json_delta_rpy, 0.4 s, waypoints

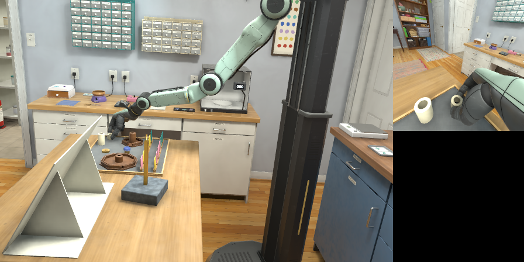R 738 -308 33, 43 18 -88, 37 -93 -1, 12, tips 20 36 148, 20 82 150, 8 52 86, -13 48 76. Base. Camera 639 1329 601, -19 -93 -31, -98 18 6

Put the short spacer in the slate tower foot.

{"arm": {"position": {"x": -10.8, "y": 40.2, "z": 41.4}, "rotation": {"roll": 0.0, "pitch": 0.0, "yaw": 0.9}, "grip": 0.00, "thumb": {"thumb_x": 1.0, "thumb_y": 11.9, "thumb_z": -2.6}, "index": {"index_x": 1.6, "index_y": -11.6, "index_z": -2.8}, "middle": {"middle_x": 0.0, "middle_y": 0.1, "middle_z": -5.4}, "ring": {"ring_x": 0.0, "ring_y": 0.5, "ring_z": -4.2}}, "base": {"forward": -0.1, "left": 0.0, "turn_left": 0.0}}
